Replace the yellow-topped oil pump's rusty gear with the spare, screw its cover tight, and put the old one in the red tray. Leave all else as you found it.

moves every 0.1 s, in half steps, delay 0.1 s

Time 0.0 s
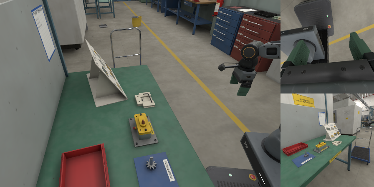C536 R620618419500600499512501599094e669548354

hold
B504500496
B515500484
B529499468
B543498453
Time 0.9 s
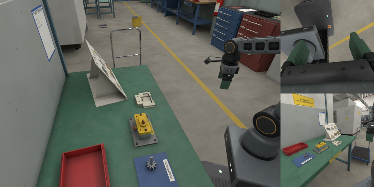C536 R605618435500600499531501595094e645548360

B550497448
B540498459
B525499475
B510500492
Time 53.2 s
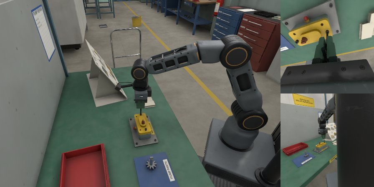C536 R499630401500600500483500599005e580557389

R502504499502380499500
R502504499501378497500
R502504499501380497500
R502504499502380499500
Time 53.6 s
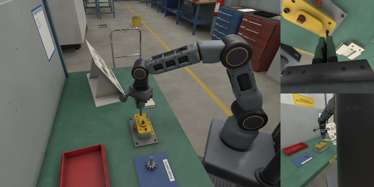C536 R500630401500600500413500550005e580556389

R503504501500380500500
R503504501500380500500
R503504501502380499500
R501504502502378499500
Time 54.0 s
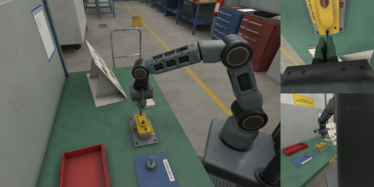C536 R500630401499600500406499465005e581556389

R501504502501378497500
R501502502501386497500
R501496502500428500500
R500490500500480500500
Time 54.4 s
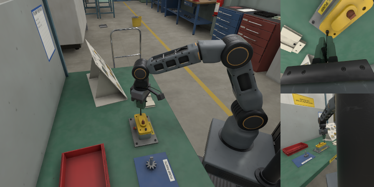C536 R500630401500600501462501407005e581556389

R500490500500544500500
R500496500500592500500
R500500500498614501500
R499500498498618501500
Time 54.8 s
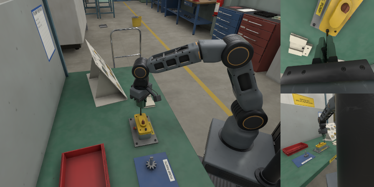C536 R500629401500600500428500431005e581556389

R499500498500618500500
R497500499500618500500
R498500501500618500500
R498500501498618501500
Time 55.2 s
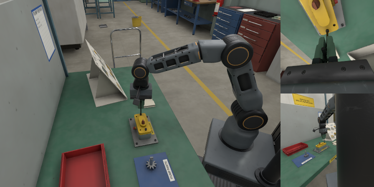C536 R500629401500600501401500511005e581556389

R498500501498620501500
R500498500498620501500
R500498500500618500500
R498500501500618500500
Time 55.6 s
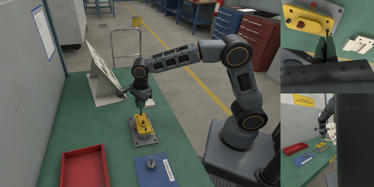C536 R500629401500600500446500584005e581556389

R499500503498618501500
R499500503498618501500
R501498502498620501500
R501500502500618500500
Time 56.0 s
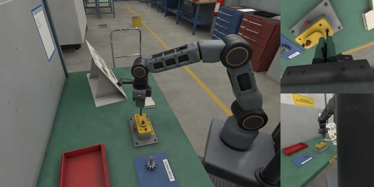C536 R499629401500600500531500595005e580556389

R501500502500616500500
R501500502498618501500
R501500502498620501500
R503498501500620500500
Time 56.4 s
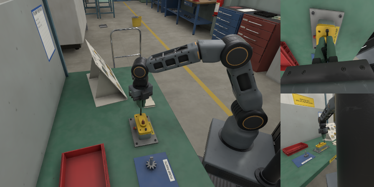C536 R500629402500600500593500537005e580556389

R502500499500620500500
R502500499500618500500
R502500499498618501500
R502500499501610502500
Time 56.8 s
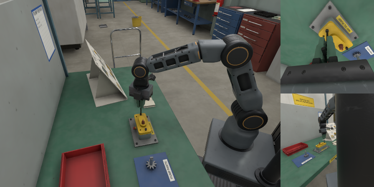C536 R500629402500600500587500451005e581556389

R500508500500570500500
R500516500500524500500
R500514500
R502506499500500500500
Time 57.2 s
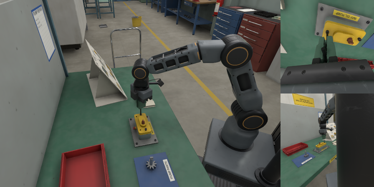C536 R500630401500600500559500419005e581556389

R500506500
hold
R500506500499492498500
R500506500500450500500
R498504501502406499500
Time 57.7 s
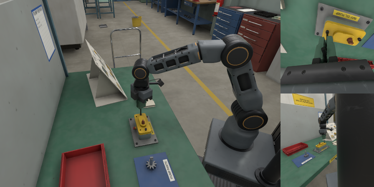C536 R500630401500600500561500421005e581556389

R498504501502384499500
R498504501501382497500
R498504501499380498500
R498504501502380499500
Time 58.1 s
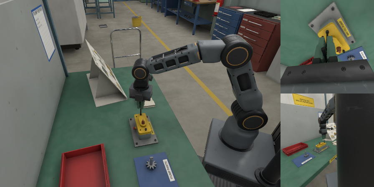C536 R500630402500600500599500485005e580556389

R499504498502378499500
R499504498502380499500
R499504498501378497500
R499504498499380498500
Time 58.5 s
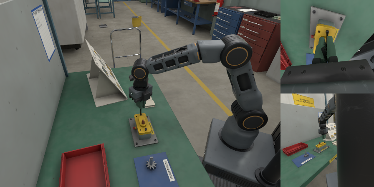C536 R499630401500600501574500567005e580556389

R499504498500380500500
R501504497500378500500
R501504497502378499500
R502504499502378499500
